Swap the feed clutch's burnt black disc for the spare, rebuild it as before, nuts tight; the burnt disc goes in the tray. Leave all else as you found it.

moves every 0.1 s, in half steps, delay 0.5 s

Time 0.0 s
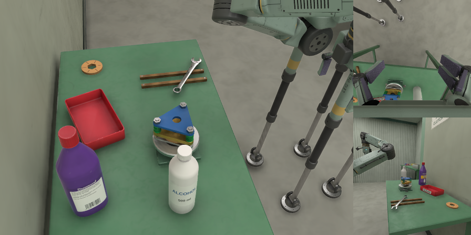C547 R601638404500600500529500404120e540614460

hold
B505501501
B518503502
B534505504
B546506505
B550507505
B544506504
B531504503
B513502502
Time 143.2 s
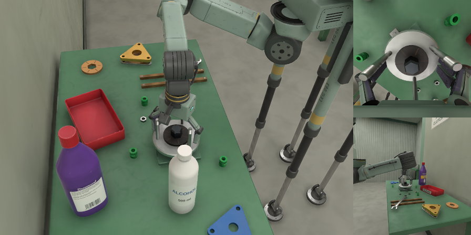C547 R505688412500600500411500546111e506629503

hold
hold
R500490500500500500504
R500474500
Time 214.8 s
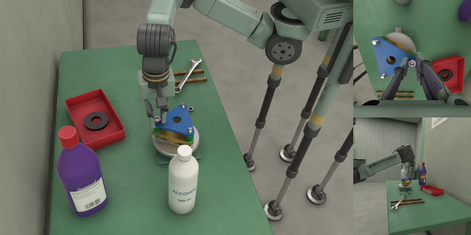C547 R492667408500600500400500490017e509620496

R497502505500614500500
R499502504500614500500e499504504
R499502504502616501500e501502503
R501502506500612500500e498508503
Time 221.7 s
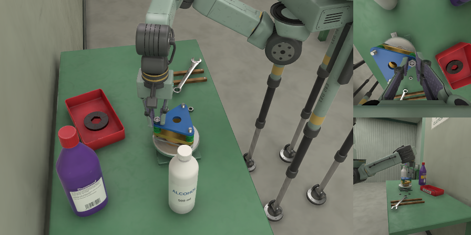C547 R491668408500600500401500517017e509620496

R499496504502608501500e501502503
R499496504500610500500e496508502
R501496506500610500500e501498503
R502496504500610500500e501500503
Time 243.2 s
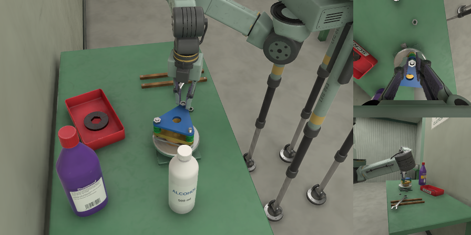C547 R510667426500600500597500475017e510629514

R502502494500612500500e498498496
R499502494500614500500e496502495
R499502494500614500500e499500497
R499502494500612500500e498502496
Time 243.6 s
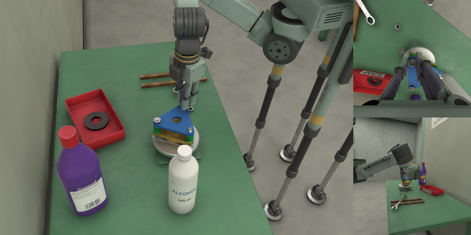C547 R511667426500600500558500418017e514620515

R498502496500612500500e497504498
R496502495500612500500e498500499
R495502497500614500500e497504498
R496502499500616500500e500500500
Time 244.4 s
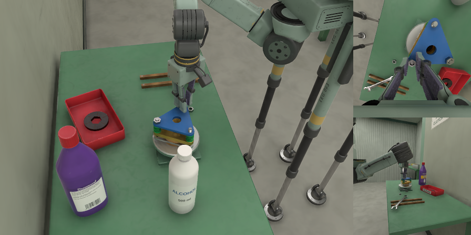C547 R510667424500600500416500446017e514619513

R496502502500612500500e501502503
R498502503500614500500e501504503
R498502503500614500500e505494503
R499502504500612500500e504498505
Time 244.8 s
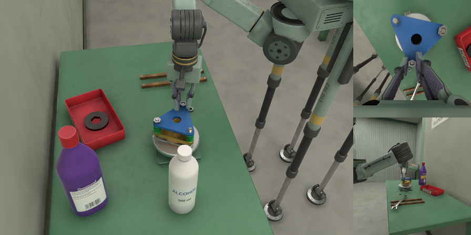C547 R509667424500600500403500526017e514620513

R499502504502614501500e499502504
R501502506500614500500e502500504
R502502504500614500500e499504504
R502502504500612500500e507492505
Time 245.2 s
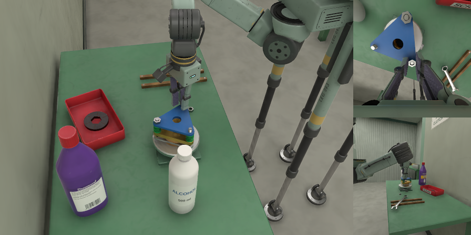C547 R508668424500600500453500588017e514620514

R503502502500610500500e508488503
R503502502500594500500e505494503
R503502502500574500500
R502502501500544500500
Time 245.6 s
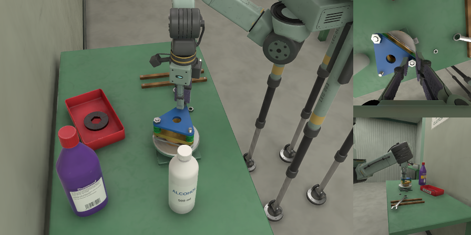C547 R508668425500600500532500595017e515619515

hold
hold
hold
R500502500500492500510
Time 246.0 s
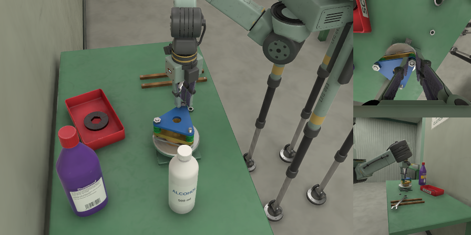C547 R509668426500600500589500546017e516618516

R500502500500484500500e492514497
R498502499500466500500
R497500498500446500500
R497498498500422500500
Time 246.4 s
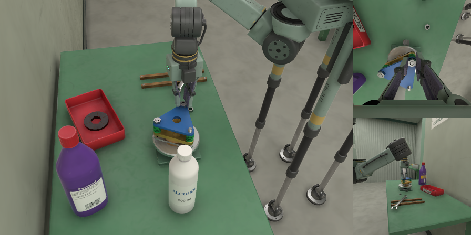C547 R509668426500600500596500528017e517616516

R497498498500402500500e475546487
R498500496500392500500
R497502493500388500500e485526487
R498500496502390501500e492510490
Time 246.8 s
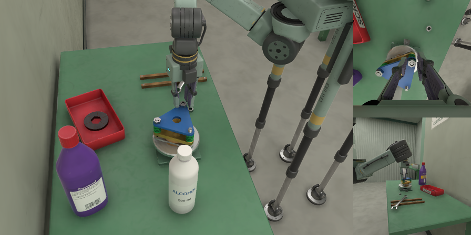C547 R509668426500600500592500539027e516618516

R501498496500392500500e501494496
R501500496500388500500e498502496
R501500496500390500500e499496497
R503500495500392500500e496504495
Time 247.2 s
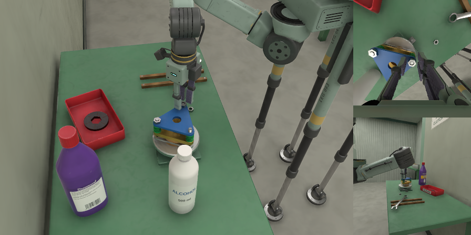C547 R508668426500600500549500587027e511627514

R503500495500390500500e501494498
R505500496500388500500e497506498
R504500498500390500500e500498500
R506500499500390500500e497506501
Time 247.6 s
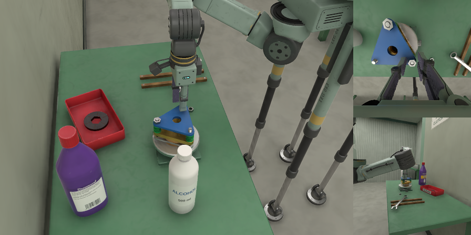C547 R508668425500600500471500596027e510628512

R504500501500390500500e502496501
R504500501500390500500e502498501
R503500502500390500500e504494505
R505500503500390500500e499506502
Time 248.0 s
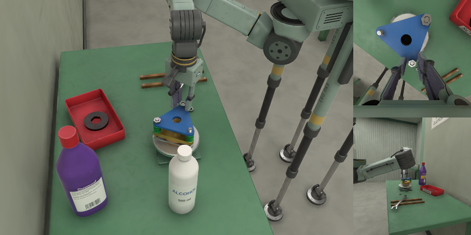C547 R509668424500600500411500546027e510628511

R505500503500388500500e501502503
R503500502501390498500e499504502
R501498506501388498500e502498504
R501500506500388500500e504496508
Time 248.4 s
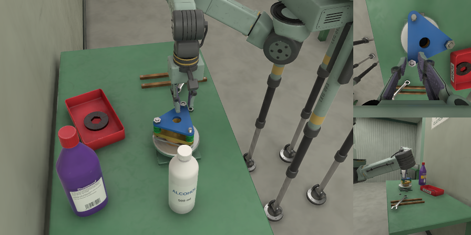C547 R510668424500600500405500469027e510628511

R501500506500390500500e503500507
R499500504500390500500e505492506
R498500503500394500500e499506504
R498500503500408500500e501502503
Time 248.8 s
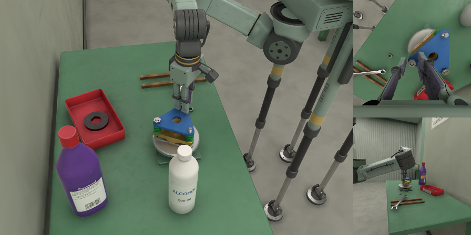C547 R511668424500600500455500411027e510628512

R499500502500426500500e502496504
R499500502500460500500
R499500502500486500500
hold
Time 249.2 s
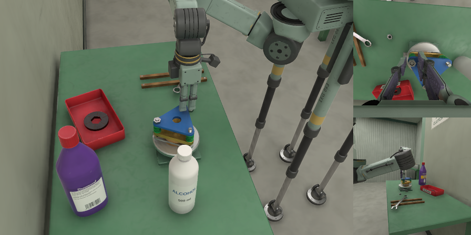C547 R511668425500600500534500406027e511628513

R500500500
R501500498500502500485
R501500498500506500500
R500500500500514500500
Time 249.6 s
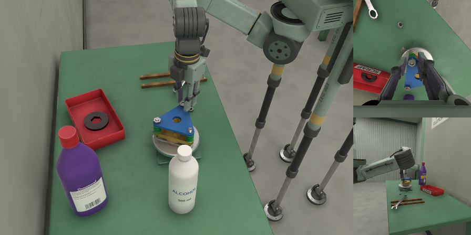C547 R511667426500600500576500435027e511627514

R500500500500532500500
R503500499500554500500e514470505
R502500497500580500500
R502498497500600500500
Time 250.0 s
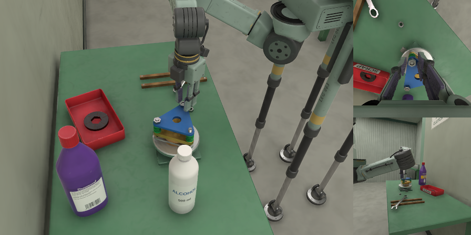C547 R510668426500600500576500435026e511628514

R502498494500608500500e510478500
R501498496500610500500e499500494
R501498496500610500500e498500496
R499498494500612500500e496502495
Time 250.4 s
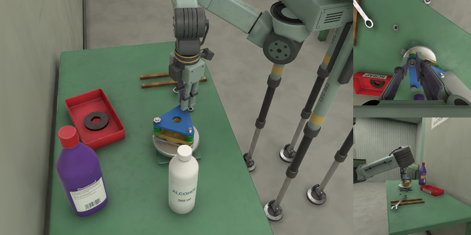C547 R511668426500600500555500416017e512625514

R499498494500612500500e498498496
R498498496500610500500e498500496
R498498496500608500500e497504498
R495496497500612500500e499500497
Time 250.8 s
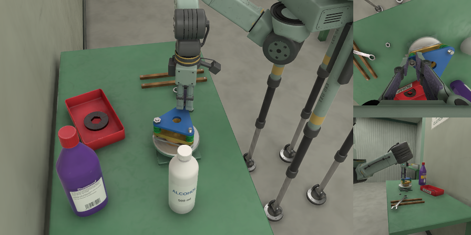C547 R511668425500600500481500402017e514620514

R497496498500612500500e497504498
R496496499500612500500e504492501
R496496499500612500500e502498501
R494496501499610502500e502498501
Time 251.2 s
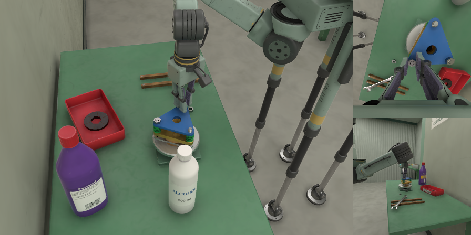C547 R510668424500600500416500446017e514619513

R496496502500612500500e499502502
R496496502500610500500e499502502
R498496503502610501500e502498501
R498496503502610501500e499504502
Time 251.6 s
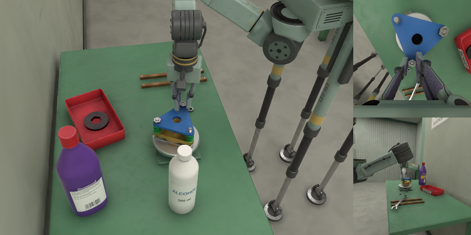C547 R509668424500600500402500522017e514619513

R499496504500610500500e506492502
R499496504500612500500e504496505
R501496506500610500500e504496505
R502496504500610500500e501502503
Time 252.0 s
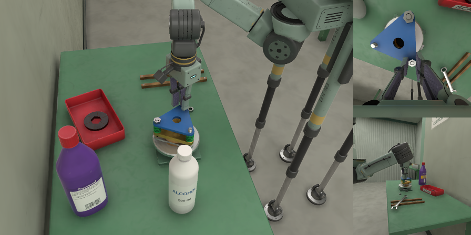C547 R508668424500600500449500586017e514620514

R502496504502610501500e505492503
R502496504500606500500e504494501
R503496502500592500500e508486503
R503496502500572500500
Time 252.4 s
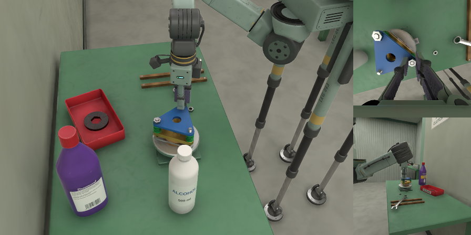C547 R508668425500600500526500597017e514620515

R502496501500544500500
hold
hold
hold
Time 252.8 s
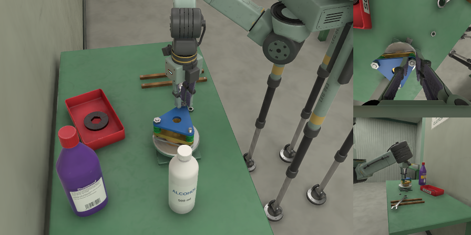C547 R509668426500600500586500551017e515619516

hold
hold
R499492502
hold
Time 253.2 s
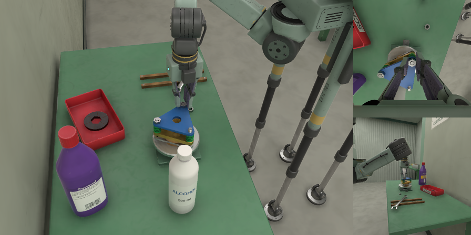C547 R509668426500600500596500527017e517616516

hold
R499492502500494500510
R499492502500486500500
R497492501500468500500
R498500499500446500500e483530493
R498502496500422500500
R498502496500402500500
R498502496500392500500
R498502496500390500500e484530489
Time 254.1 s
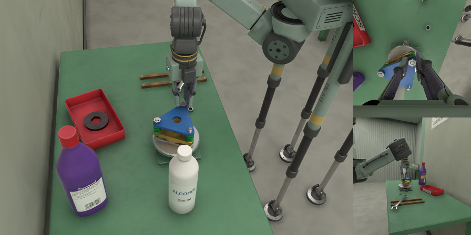C547 R509667426500600500595500532022e517616516

R498502496500392500500e491516492
R501500496500392500500e497502493
R502500494500390500500e496504492
R502500494500388500500e499496494
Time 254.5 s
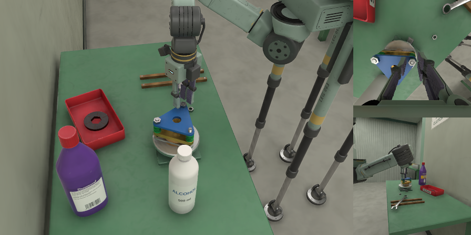C547 R508667426500600500566500575027e513623515

R502500497500390500500e498502496
R502500497500392500500e499500497
R505500496500390500500e498502496
R504500498500390500500e503492499
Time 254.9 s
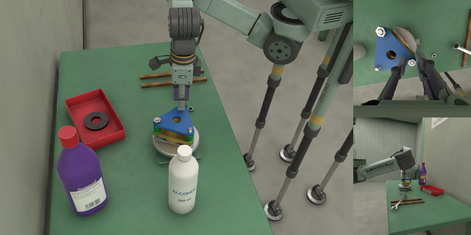C547 R508667425500600500493500600027e510628513

R506500499500388500500e498502499
R504502501500388500500e501498503
R504502501498390499500e497508501
R506500502500390500500e502498504
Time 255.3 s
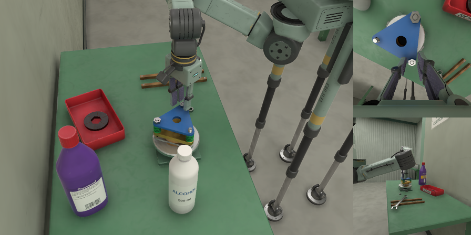C547 R509667424500600500424500564027e510628512

R506500502500388500500e499506502
R503500502500388500500e502496504
R502500504500392500500e501500506
R501500506500392500500e504496505
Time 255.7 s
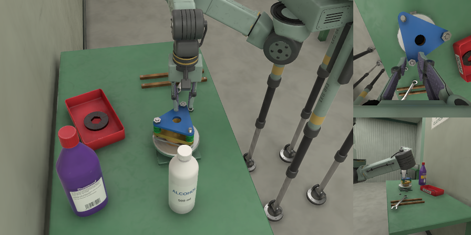C547 R510667424500600500400500490027e510628511

R501500506500388500500e499508504
R499500504500388500500e502500504
R499500504500390500500e504494505
R498500506500394500500e502500504
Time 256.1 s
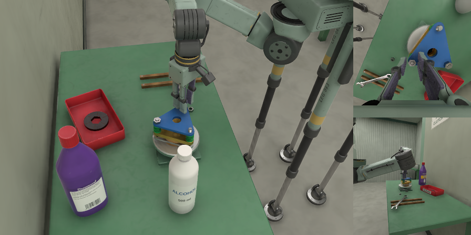C547 R511667424500600500438500422027e510628512

R499500504500408500500e497510501
R498500503500426500500e505492503
R499500502500456500500
hold
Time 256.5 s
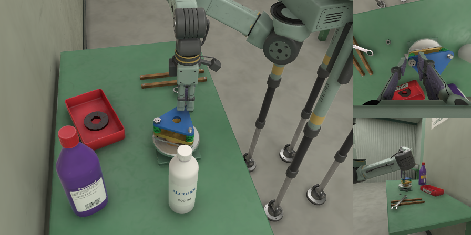C547 R511667425500600500512500401027e510628513

hold
hold
hold
hold
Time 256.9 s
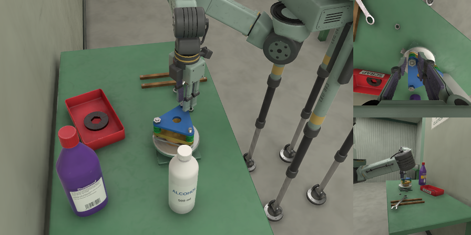C547 R510667426500600500570500429027e511628514

R500502500
hold
R500502500
hold
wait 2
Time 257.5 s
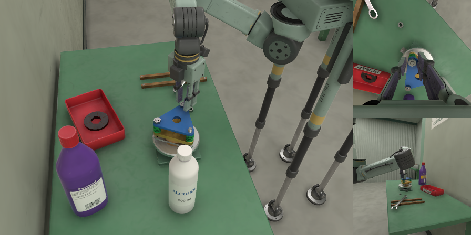C547 R510667426500600500575500434027e511628514

R501500498500506500485
R501500498500514500500
R501500498500532500500e509478501
R501500498500552500500
R502500497500578500500
R501500496500598500500e513472499
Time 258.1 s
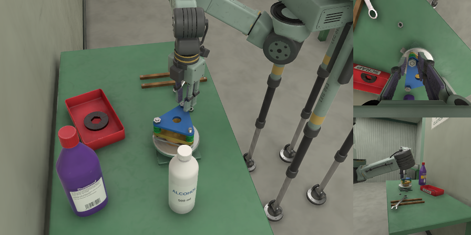C547 R510668426500600500575500434027e511628514

R501500496500608500500e508482496
R501500496500612500500e499498494
R499500494500610500500e497500493
R499500494500610500500e497500493
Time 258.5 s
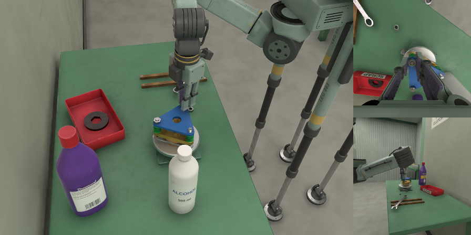C547 R511668426500600500558500419017e512624515

R496500495500612500500e502492494
R496500495500610500500e501496496
R495500497500610500500e498502496
R495500497500610500500e499498497
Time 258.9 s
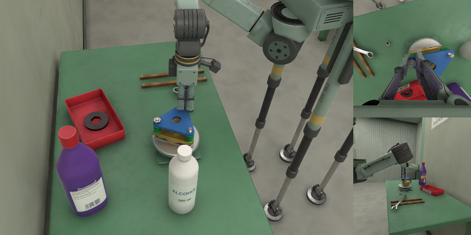C547 R511668425500600500487500401017e514620514

R496500499500610500500e497506498
R496500499500608500500e502496501
R494500501500612500500e501500503
R494500501500610500500e501498503
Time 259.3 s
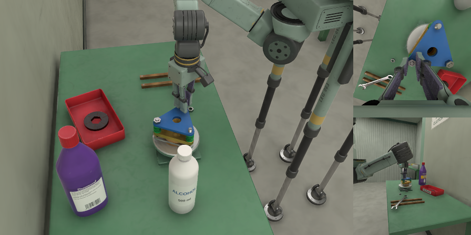C547 R510668424500600500421500439017e514619513

R496500502500610500500e499504502
R496500502500610500500e499506502
R498500503500612500500e502500504
R498500503500608500500e502498504
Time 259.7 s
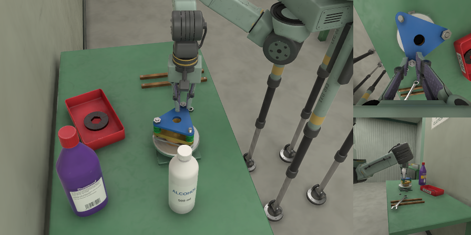C547 R509668424500600500401500514017e514620513

R499500504502610501500e504494505
R499500504502612501500e501502503
R501500506500610500500e501504503
R502500504500608500500e499504504
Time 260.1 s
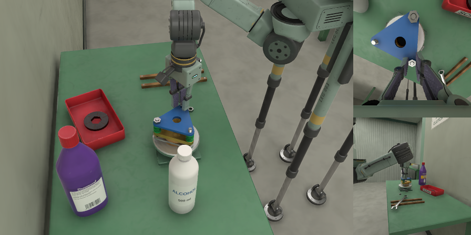C547 R508668424500600500441500581017e514620514

R502500504500610500500e509484504
R503500502500606500500e511484505
R503500502500594500500e506492502
R502500501500572500500
